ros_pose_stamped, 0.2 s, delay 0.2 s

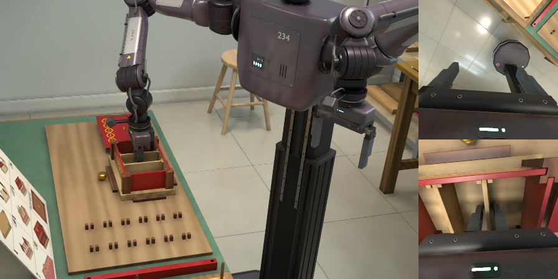R 295 -347 53, 0 0 -100, -51 -86 0, 20. L 361 363 425, 0 0 -100, 0 -100 0, 110. Base. Camera 1466 938 1103, -67 -57 -48, -67 74 6
right_pose: {position: {x: 0.2949, y: -0.3472, z: 0.0530}, orientation: {x: -0.965, y: 0.262, z: 0.000, w: 0.000}}
right_gripper: {position: 0.0201}
left_pose: {position: {x: 0.3609, y: 0.3628, z: 0.4250}, orientation: {x: 1.000, y: 0.000, z: -0.001, w: 0.000}}
left_gripper: {position: 0.1100}
base: {forward: 0.0000, left: 0.0000, turn_left: 0.000}

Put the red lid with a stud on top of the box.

right_pose: {position: {x: 0.2942, y: -0.3496, z: 0.0883}, orientation: {x: -0.965, y: 0.262, z: 0.002, w: 0.000}}
right_gripper: {position: 0.0231}
left_pose: {position: {x: 0.3607, y: 0.3628, z: 0.4250}, orientation: {x: 1.000, y: -0.001, z: -0.002, w: 0.001}}
base: {forward: -0.0001, left: 0.0000, turn_left: 0.000}
